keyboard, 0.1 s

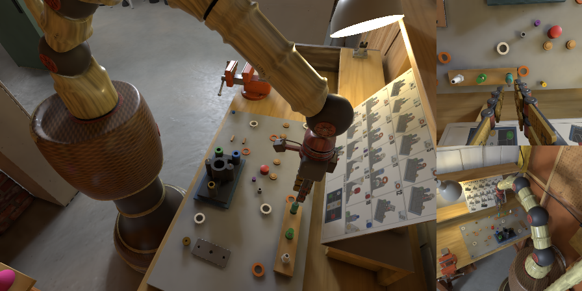R 182 593 344, -1 100 0, 34 0 94, 20. Base. Camera 1522, -6 74 67, 100 8 0

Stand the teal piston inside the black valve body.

> d1 f6 s1
